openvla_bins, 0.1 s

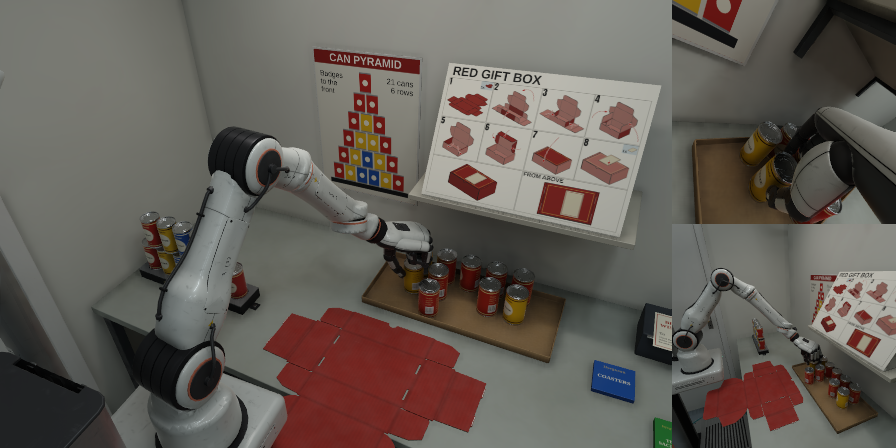R 209 116 1417, 24 76 61, 93 -36 9, 28, tips 22 33 176, 21 101 177, 9 64 89, -14 60 80, -31 60 72. Base. Camera 1011, -6 -81 -58

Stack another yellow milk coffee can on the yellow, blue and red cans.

125 124 125 127 129 127 25 128 128 128 128 128 128 128 128 128 128 128 128 128 128 128 128 128 128
